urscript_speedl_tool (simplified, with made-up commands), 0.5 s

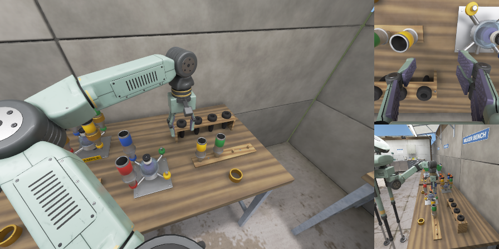R -19 368 416, -1 100 0, -96 -1 -29, 66. Base. Head -17 40. Camera 597, 0 64 77, 100 0 0

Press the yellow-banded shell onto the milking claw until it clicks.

speedl(in_tool([0.025, -0.142, 0.077, 0.00, 0.00, 0.00]), a=5)
rq_move(114)
set_base([0.000, 0.000, 0.000])
set_head([0.00, 0.00])
